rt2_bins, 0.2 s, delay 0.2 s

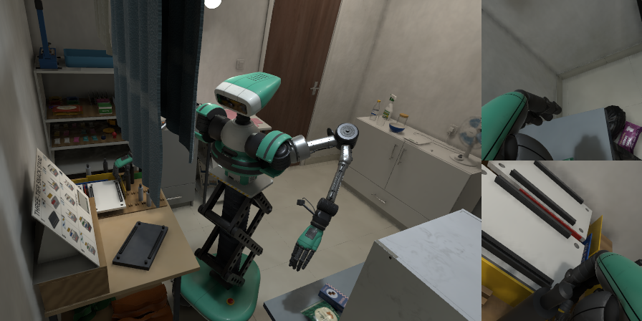R 327 -525 63, 8 -3 -100, 93 -37 8, 1, tips 15 39 125, 24 55 125, 6 55 125, -10 40 66, -21 39 60. L 171 482 151, -5 0 -100, -100 -1 5, 96, tips 15 12 123, 21 -106 124, 4 -106 125, -13 -107 122, -28 -104 102. Base. Camera 1067 786 1014, -71 -52 -47, -64 76 13

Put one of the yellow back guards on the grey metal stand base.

0 128 128 133 128 128 128 255 129 137 124 128 127 126 128 125 126 128 128 126 128 128 126 128 128 128 128 128 128 0 128 128 128 128 128 128 128 128 128 128 128 128 128 128 128 128 128 128
